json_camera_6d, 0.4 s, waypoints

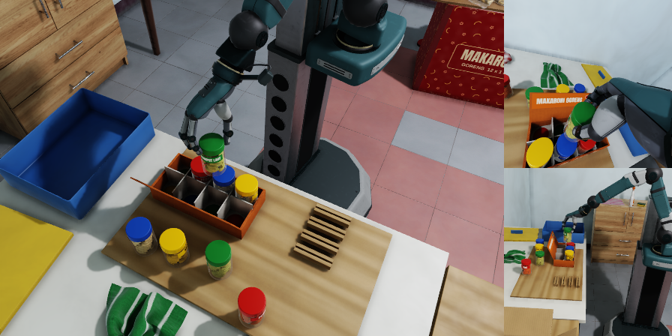R -84 -51 844, 10 82 56, -91 30 -28, 47, tips 15 16 124, 21 78 125, 4 78 125. Base. Camera 1632, 0 -61 -79
{"arm": {"position": [-0.084, -0.051, 0.844], "rotation": [0.396, 0.489, -0.777, -0.913, 0.299, -0.278], "gripper": 0.047, "thumb": [0.015, 0.016, 0.124], "index": [0.021, 0.078, 0.125], "middle": [0.004, 0.078, 0.125]}, "base": [0.000, 0.000, 0.000]}

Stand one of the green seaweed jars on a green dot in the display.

{"arm": {"position": [-0.169, -0.091, 0.897], "rotation": [0.248, 0.537, -0.806, -0.968, 0.173, -0.183], "gripper": 0.032, "thumb": [0.015, 0.036, 0.120], "index": [0.020, 0.064, 0.123], "middle": [0.004, 0.071, 0.124]}, "base": [0.000, 0.000, 0.000]}
